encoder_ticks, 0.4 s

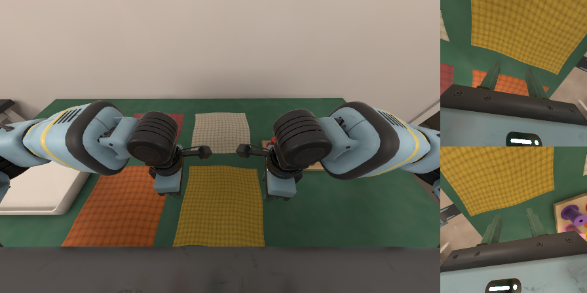R joints 105 38 -79 133 84 -99 12, 357 -128 90, 0 0 -100, 99 -15 0, 48. L joints 108 36 -85 129 83 -95 6, 370 115 76, 0 0 -100, -100 -6 0, 50. Torso joints 382. Base. Head 0 52. Camera 198 0 478, 62 0 -79, 0 -100 0
3244,2480,1152,3556,2999,921,2181,48,3281,2455,1082,3513,2987,972,2116,50,382,0,0,2048,2048,2639

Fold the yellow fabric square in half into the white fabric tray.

3197,2429,1098,3541,2916,946,2148,48,3246,2406,1045,3501,2930,989,2084,50,382,0,0,2048,2049,2639
